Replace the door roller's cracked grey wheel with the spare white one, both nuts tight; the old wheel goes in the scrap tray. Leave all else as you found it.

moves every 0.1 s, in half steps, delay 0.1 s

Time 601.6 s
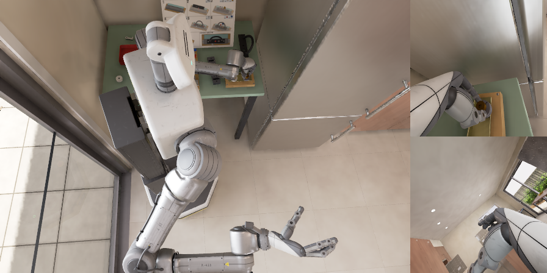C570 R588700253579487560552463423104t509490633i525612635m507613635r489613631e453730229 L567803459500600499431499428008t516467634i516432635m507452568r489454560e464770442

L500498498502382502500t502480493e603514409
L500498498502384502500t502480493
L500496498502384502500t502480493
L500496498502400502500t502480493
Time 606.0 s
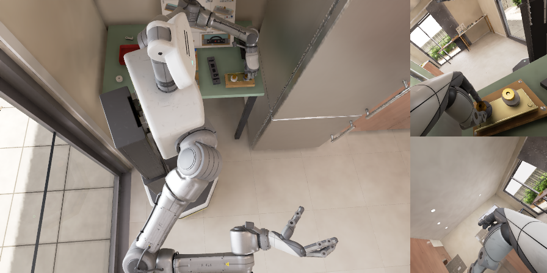C570 R588700253579487560552463423104t509490633i525612635m507613635r489613631e453730228 L567803458500600500471500596009t516468634i517433635m507453578r489457569e480723490

L496498501500394500500t501482495m500500497r500500497e401540495
L496498499498390498500t501483495i502519493m500500497r500500497e398576468
L496498497501388496500t501483495m500500497r500499497
L496498497501384496500t501482494m500500497r500499497
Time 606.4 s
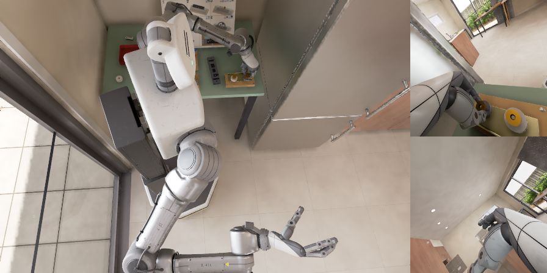C570 R588700253579487560552463423104t509490633i525612635m507613635r489613631e453730228 L567803459498600500414499551008t516467634i517433635m507453574r489457565e461736485

L498496498501382496500t501482494m500500497r500499497e451634378
L498496500502382498500t501482494m500500497r500499497
L498498498502382498500t501482495m500500497
L498498498504382499500t501482495m500499497r500499498
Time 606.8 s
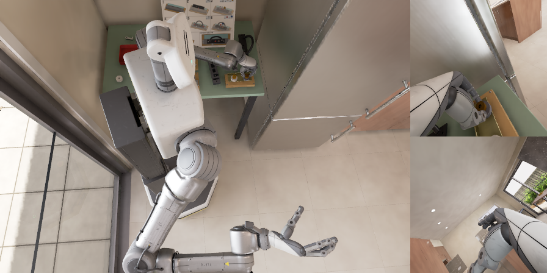C570 R588699253579487560552463423104t509490633i525612635m507613635r489613631e453730229 L567803459499600499402499480008t516467634i517433635m507452571r489455562e455756466

L498496498504382501500t501482494r500498499e567566364
L498498498502384500500t501482494
L498498498502384500500t501482494e599524402
L498496498502384502500t501482494
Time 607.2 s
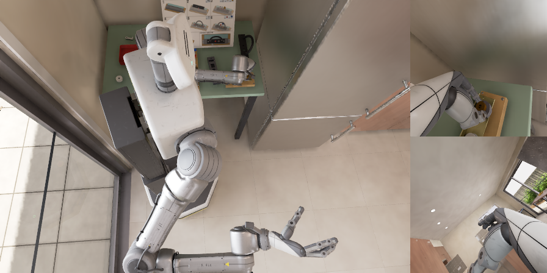C570 R588700253579487560552463423104t509490633i525612635m507613635r489613631e453730229 L567803459501600499450499414009t516468634i517434635m507451568r489453560e467770438

L498496498502384502500t501482494e616492419
L498496498502388502500t501482494i503518494
L499496496502426502500t501482494e581482443
L499496496502470502500t501482494
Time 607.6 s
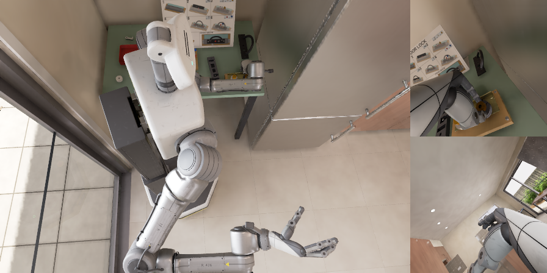C570 R588700253579487560552463423104t509490633i525612635m507613635r489613631e453730229 L567803459501600499529499404009t516468634i517434635m507451568r489453560e489770421

Lt501483495i503519493
Lt501483495
Lt500489497i502514496
Lt500496499i501505499
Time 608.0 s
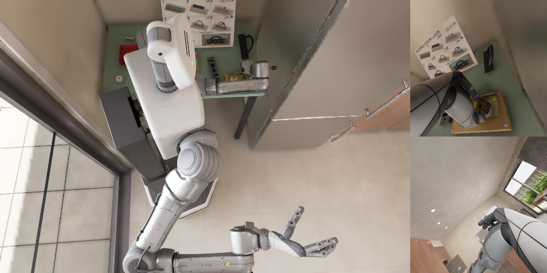C570 R588700253579486560552463423104t509490633i525612635m507613635r489613631e453730229 L567803459500600500542500409008t516467633i517433635m507451568r489453560e493769418

Lt500500499i500499500
L498498500t500501500
L498498500500506500500
L498498502500542500500t500501500i500500499
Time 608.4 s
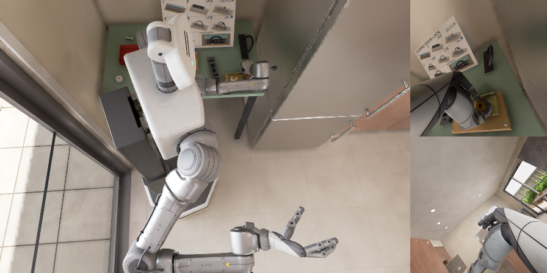C570 R588700253579487560552463423104t509490633i525612635m507613635r489613631e453730229 L567803458500600500541500409011t516468633i516430636m507451568r489453560e493769418

L498500502500584500500t500503500i500499500
L497500504500610500500t499503500i500498500e393516575
L496498501498616500500i500497500
L496498501498616500500m500501503r500501503e394488603
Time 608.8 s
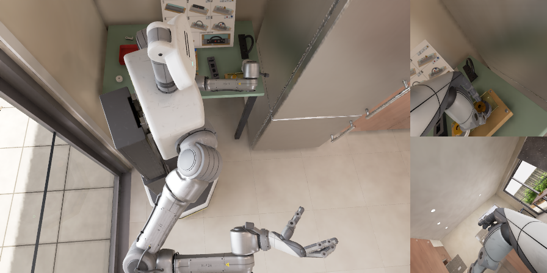C570 R588700253579486560552463423104t509490633i525612635m507613635r489613631e453730229 L567803459499600501482501402015t515471633i516428636m507451568r489453560e479772426

L498498502498616498500t500501501m500501507r500501505
L498498502498614498500t500501501m500502508r500501506e417450625
L498498502496616497500m500502505r500501506
L498498502496616499500t500501500m500501504r500501505
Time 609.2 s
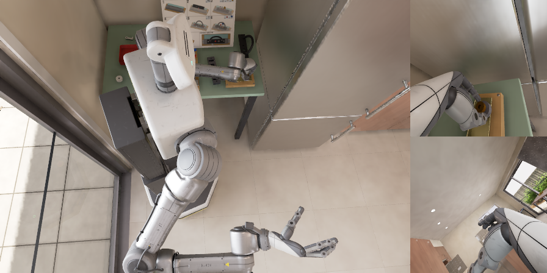C570 R588700253579486560552463423104t509490633i525612635m507613635r489613631e453730228 L567803458499600501410500457016t515472634i516426635m507454576r489455567e457762456

L498498502496616499500r500502504
L500496502496616499500m499500502
L500496502496614499500m499499502
L499494506496612499500r500500501e575370594
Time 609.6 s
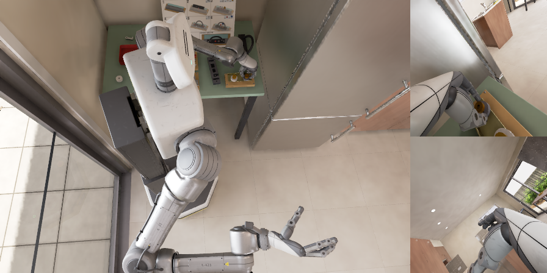C570 R588700253579486560552463423104t509490633i525612635m507613635r489613631e453730229 L567803458499600502408499539017t515473634i516426636m507454578r489456571e460738483

L499494508496610501500m500499502
L501494504496610501500
L502492498496612501500
L501490496496580499500
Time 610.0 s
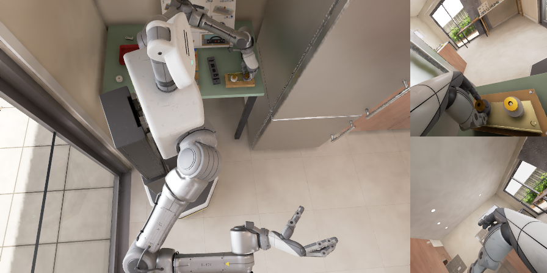C570 R588700253579487560552463423104t509490633i525612635m507613635r489613631e453730229 L566804459500600501463499593017t515473634i516425636m507453580r489456571e479723490

hold
hold
L498496500500500502500
hold
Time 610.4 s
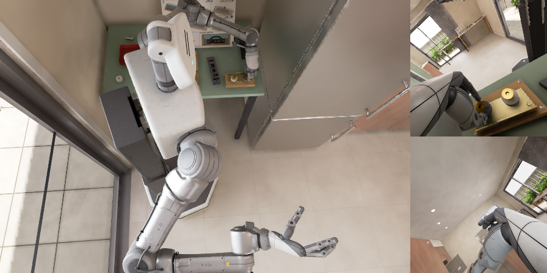C570 R588700253579486560552463423104t509490633i525612635m507613635r489613631e453730229 L567802459501600500478500597017t515473634i516425636m507453580r489456572e482723490

Lt500499500i500501500
L500500500t501496500i500505500
L500500500t501495500
Li500506500
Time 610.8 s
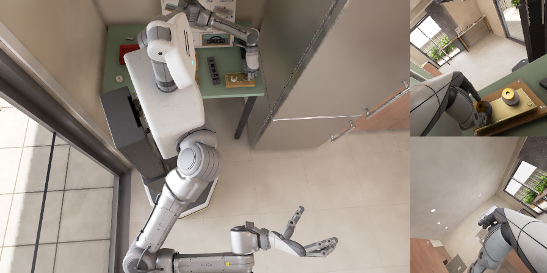C570 R588700253579487560552463423104t509490633i525612635m507613635r489613631e453730229 L567803459500600500478500597014t515471634i516428636m507453580r489456572e483723490

Lt500496500i500506500
Lt500501500i500503500
L498500500500498500500t500495499i501506498m500500499r500500499
Lt501488497i502512496m500500497r500500497
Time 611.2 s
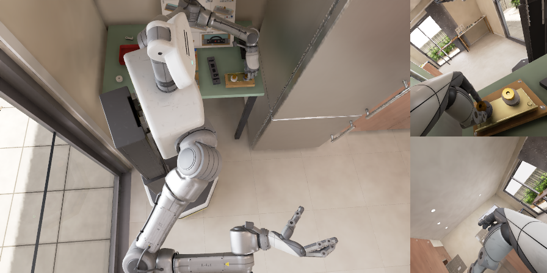C570 R588700253579487560552463423104t509490633i525612635m507613635r489613631e453730229 L567803458500600500478500597011t515470634i516431636m507453580r489456571e483723489

L498498500500496500500t502481494i503518493m500500496
L498498500500462500500t502482494i503517494r500500497
L498500502502418500500t502480494i503519494m500500497r500500497
L496498501502394498500t502479494m500500497r500500497e403534499
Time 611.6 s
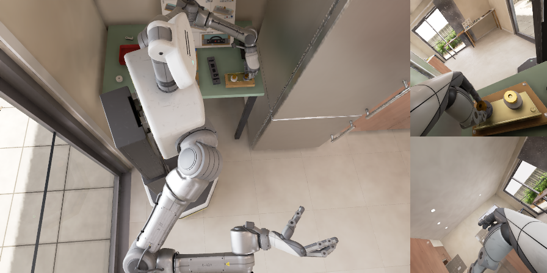C570 R589700253579487560552463423104t509490633i525612635m507613635r489613631e453730229 L567803459499600500460499591008t516467634i517433635m507453576r489456568e481723490

L494498499500390498500t502480494m500500497r500500497e397570474
L497498495499388496500t502481494i503520493m500500497r500499497
L499498496501384496500t502481494m500500497r500499497e422622411
L499498496501384496500t502481494i503519493m500500497r500499497
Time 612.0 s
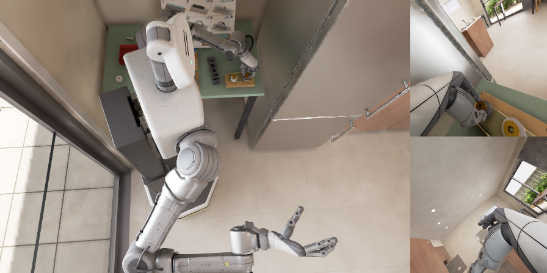C570 R588699253579487560552463423104t509490633i525612635m507613635r489613631e453730228 L567803459499600500406499535008t516467634i517433636m507453572r489456564e462735486

L498498498501382496500t502480493m500500497r500499497
L498498498502382498500t502480493m500499497
L498498498502382500500t502480493r500499499
L500498498504382501500t502480493r500499499
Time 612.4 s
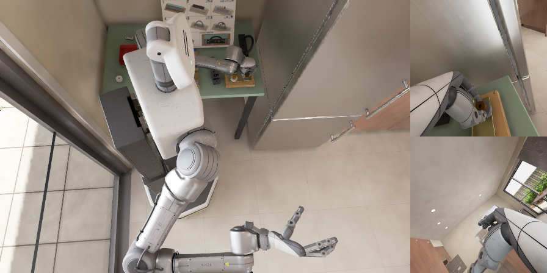C570 R588700253579487560552463423104t509490633i525612635m507613635r489613631e453730229 L567803459500600498411499454008t516467634i517433635m507452569r489454561e456760460

L500498498504382501500t502480494m500499499e583550373
L499498496504384501500t502480494e595526397
L501498496502384500500t502480494e605508413
L500498498502384502500t502480494
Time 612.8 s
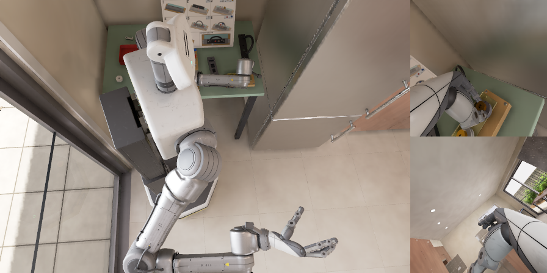C570 R588700253579487560552463423104t509490633i525612635m507613635r489613631e453730229 L567803459501600499474499403008t516467634i517433635m507451567r489454560e471771434

L500496498502384502500t502480494
L501496496502416502500t502480494
L501498496502462502500t502480494
Lt502482494
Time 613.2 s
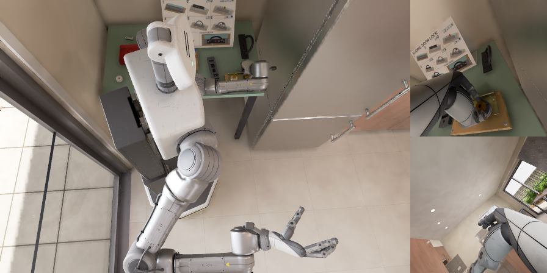C570 R589700253579487560552463423104t509490633i525612635m507613635r489613631e453730229 L567803458501600500541499409008t516466634i517432635m507451567r489454560e492769419

Lt502483494
Lt501484495i502518494
L500498500t501493498i501508498
Lt500500501i501500500
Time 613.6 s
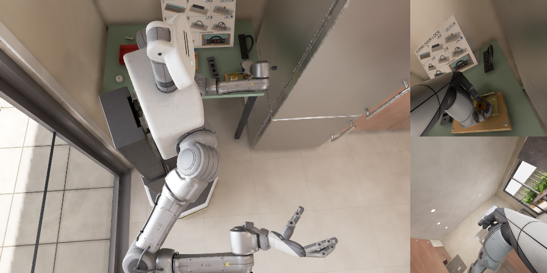C570 R588700253579487560552463423104t509490633i525612635m507613635r489613631e453730229 L567803458500600500542500409008t516466634i517432635m507451567r489454560e493769418

Lt500501500i501500500
L498498502500502500500i500500499
L498498502500534500500t500501499i500500499
L498498502500578500500t500502500i500499500
L496500501500606500500t499505500i500496500m500501502r500501502
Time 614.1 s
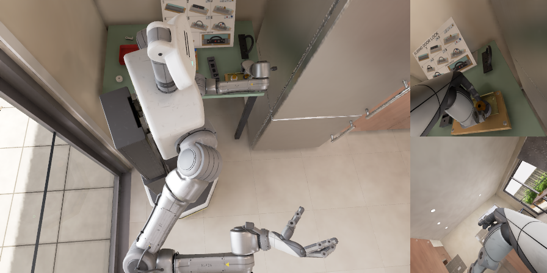C570 R588700253579487560552463423104t509490633i525612635m507613635r489613631e453730229 L567802458500600500533500406011t516467634i517429635m507451567r489454560e491769419

L496500501498614498500t499506500m500501506r500501505
L496500501498616498500t499504500i499498500m500501506r500503507e393492601
L498498502498616498500m500500507r500502507
L498498502498618500500m500500506r500501506
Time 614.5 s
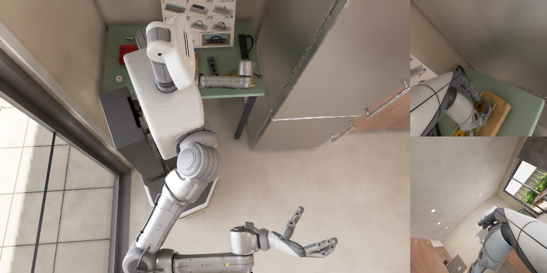C570 R588700253579486560552463423104t509490633i525612635m507613635r489613631e453730229 L567803458499600501447500415018t515473634i517425636m507452573r489456566e465770441

L498498502498618500500m500500505r500500504e430434634
L498498502496616497500m500501504
L498498502496616497500m500500502
L498496500496616499500
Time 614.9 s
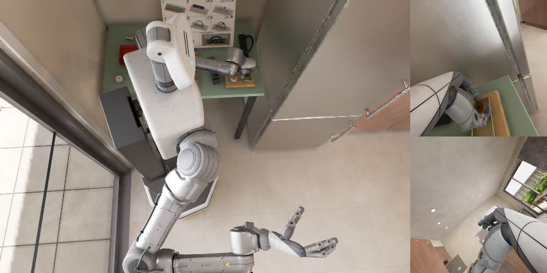C570 R588700253579486560552463423104t509490633i525612635m507613635r489613631e453730229 L567803458499600502404499473018t515473634i516425636m507453579r489456571e456759462

L498496502496616501500
L499496506496612501500e569366602
L499496508496610499500
L499494504496610501500
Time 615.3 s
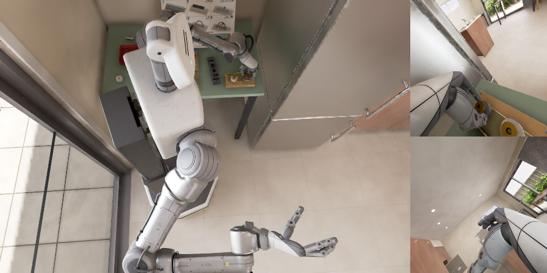C570 R588700253579487560552463423104t509490633i525612635m507613635r489613631e453730229 L567804458499600502421498561018t515473634i516425636m507453580r489456571e468728490

L500490500496612501500
L501490496496588501500
L501492496496544499500
hold
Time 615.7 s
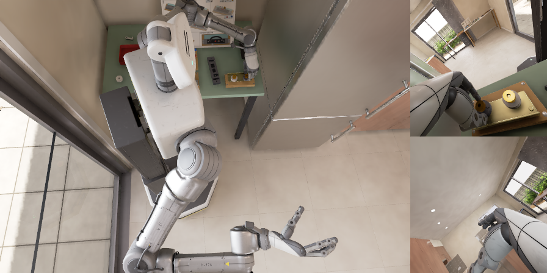C570 R588700253579487560552463423104t509490633i525612635m507613635r489613631e453730229 L567803459501600501473500596018t515473634i516425636m507453580r489456571e481723490

hold
L500496502500500502500i500501500
L500498500t501496500i500505500
Lt501495500i500506500
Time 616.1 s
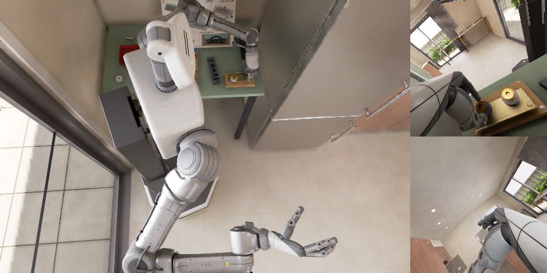C570 R588699253579486560552463423104t509490633i525612635m507613635r489613631e453730229 L567802459500600500478500598018t515473634i516426636m507453580r489456571e483723490

Li500506500
L498498500500498500500t500496500i500506500
Lt500501500i501506500
Lt500496499i501506498
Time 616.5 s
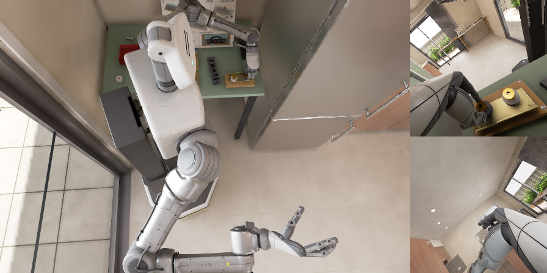C570 R588700253579487560552463423104t509490633i525612635m507613635r489613631e453730229 L567803458500600500478500597011t515470634i516431636m507453580r489456571e483723489

Lt501490497i502511496m500500497r500500497
L498500502502492500500t501484495i502515494
L498500502502452500500t501484495i502516494m500500496r500500497
L495498503502412500500t501483495i503517494m500500497r500500497
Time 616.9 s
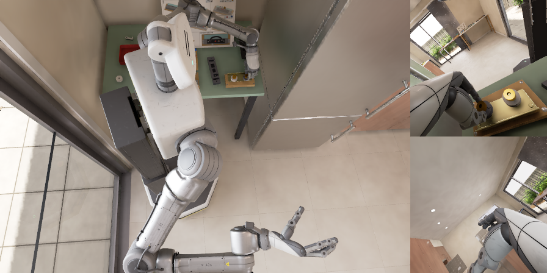C570 R588700253579487560552463423104t509490633i525612635m507613635r489613631e453730229 L567803458499600500471499596009t516468634i517434635m507452577r489456568e483723490

L494498501500392498500t501482495i503518494m500500497r500500497e401536497
L494498499499390496500t501482495m500500497r500500497e396578465
L497498495499388496500t501483495i503519493m500500497r500499497
L499498496500386498500t501482494m500500497r500499497e428628404
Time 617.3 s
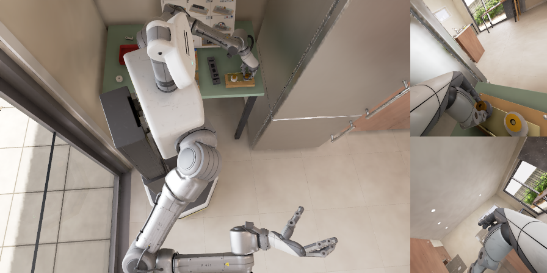C570 R588700253579487560552463423104t509490633i525612635m507613635r489613631e453729228 L567803459499600500414499550008t516467634i517433635m507452573r489456565e465730488

L498498498502382498500t501482494m500500497r500499497
L498498498503380496500t501482494m500500497r500499498
L498496498503382496500t501482494m500500497r500499498
L498496498502382498500t501482495m500499497r500499499
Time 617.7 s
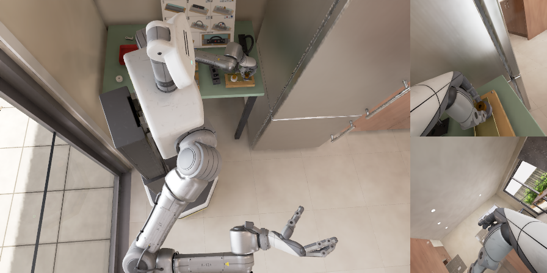C570 R588700253579487560552463423104t509490633i525612635m507613635r489613631e453730229 L567803459500600499408500460008t516468634i517434635m507452569r489455561e456761458

L498498498504382501500t501482495r500499499e570564366
L498498498504384503500t501482495
L498498498502384502500t501482494e599522402
L501496496502384500500t502481494
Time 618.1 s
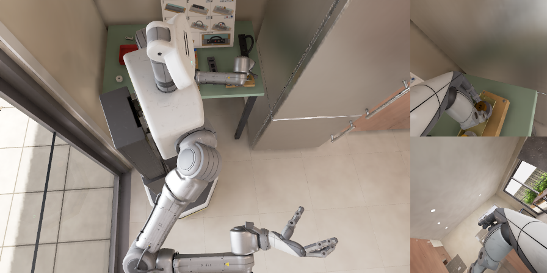C570 R588700253579487560552463423104t509490633i525612635m507613635r489613631e453730229 L567803459501600498469499405009t516468634i517434635m507451567r489454560e472771433

L500496498504384503500t501482494i503518494e614492419
L500496498502388502500t501482494
L501496496502426502500t502481494e581482443
L501496496502470502500t501482494
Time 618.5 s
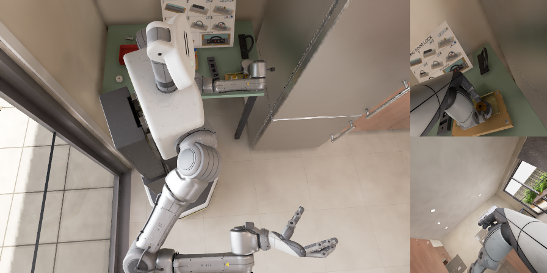C570 R588700253579487560552463423104t509490633i525612635m507613635r489613631e453730229 L567802459501600499536499407009t516467634i517433635m507451567r489454560e489770421

Lt501483495i503519493
Lt501483495
L500498498500500500500t501486496i502516495
Lt500495499i500506499
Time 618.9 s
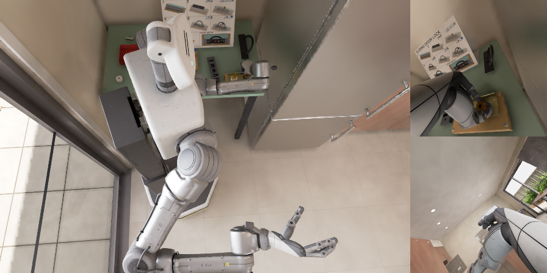C570 R588700253579486560552463423104t509490633i525612635m507613635r489613631e453730229 L567802459500600500542500409008t516467634i517433636m507451567r489454560e494769417

Lt500501500i499500500
L500498500i500500499
L498498500500506500500t500501500i501500500
L498498502500542500500t500501500i501500500
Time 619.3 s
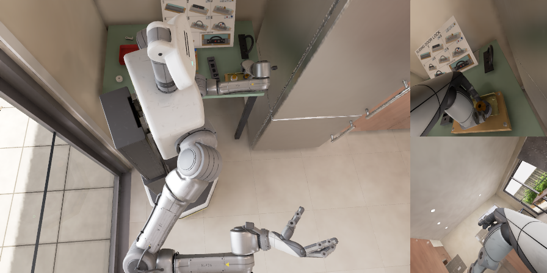C570 R588700253579487560552463423104t509490633i525612635m507613635r489613631e453730229 L567802459500600500541500409011t516468634i517430636m507451567r489454560e494769417

L498498502500586500500t499503500i500499500e416520552
L496500501498610500500t499505500i500496499m500501503r500501503
L496500501498616500500m500501506r500502506e389504590
L498498502498616498500m499501506r500503507
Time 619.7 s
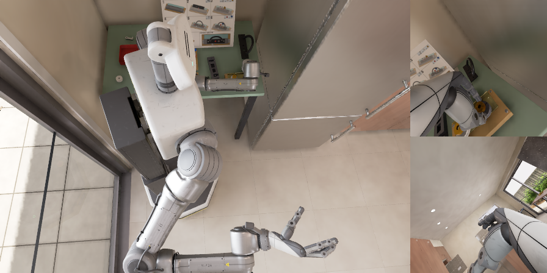C570 R588700253579486560552463423104t509490633i525612635m507613635r489613631e453730229 L567802458499600500472500404017t515472634i517426635m507452570r489455563e474772431

L498498502498616498500i499499500m499500507r500502507e403470615
L498498502498616498500m499500506r500501505
L498498502498616498500m500500502
L498498502496616499500m500500502r500500502
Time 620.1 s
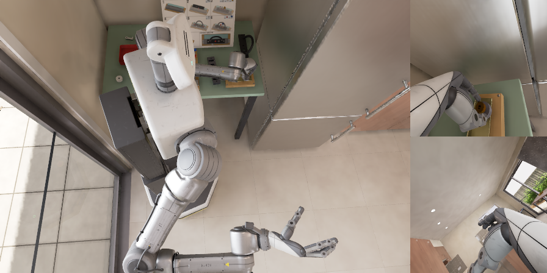C570 R588700253579486560552463423104t509490633i525612635m507613635r489613631e453730228 L567802458499600501415500448018t515473634i516425635m506453577r489457570e461766449

L498498502496616499500i500501500m500500502
L498496502496616499500
L497496504496616499500m500500502
L499496506496612499500
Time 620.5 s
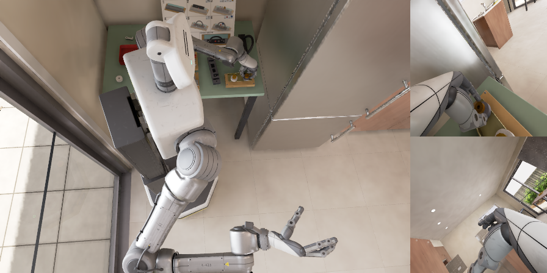C570 R588700253579486560552463423104t509490633i525612635m507613635r489613631e453730229 L567803458499600502404499529018t515473634i516425636m507453579r489457571e457746477

L501494508496610499500e589400558
L501492504498610502500m500500501e598442521
L500492498496610501500
L501490496496578501500
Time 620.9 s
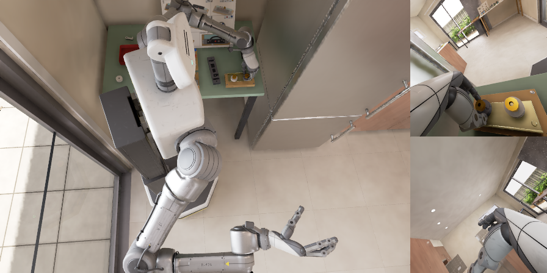C570 R588700253579487560552463423104t509490633i525612635m507613635r489613631e453730229 L567803459500600502454499589018t515473634i516425636m507453580r489457571e473725490

L500492498496536501500
L498496500
hold
Li500501500
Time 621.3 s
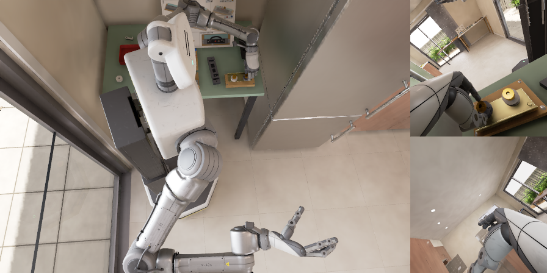C570 R588700253579487560552463423104t509490633i525612635m507613635r489613631e453730229 L567802458500600500478500598018t515473634i516425636m507453580r489457571e483724489

Lt501497501i500505500
hold
Lt501496501i500506500
Lt501495500i500506500
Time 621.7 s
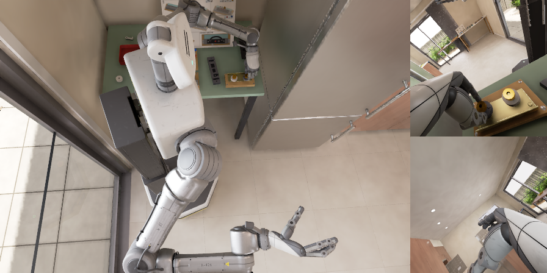C570 R588700253579487560552463423104t509490633i525612635m507613635r489613631e453730229 L567802459500600500478500597013t515471634i517429636m507453580r489457571e483724489

Lt501495500i500506500
Lt500496499i500503499
L498500500502498500500t501489497i502510497m500500498r500499498
L498500500502496500500t502482494i503517493m500500496r500500497
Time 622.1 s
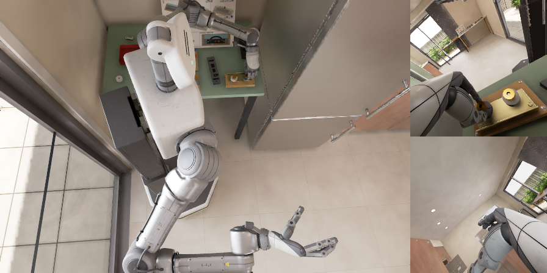C570 R588700253579487560552463423104t509490633i525612635m507613635r489613631e453730229 L567802459500600500477500597010t515469635i516432636m507453580r489457571e483724489

L496500499500462500500t502479493i504520492r500500497
L496500501500418500500t502479493i503521492m500500497r500500497
L494498501500394498500t502479493i503519493m500500497r500500497e404522505
L494498499500388498500t502479493m500500497r500500497e399564476
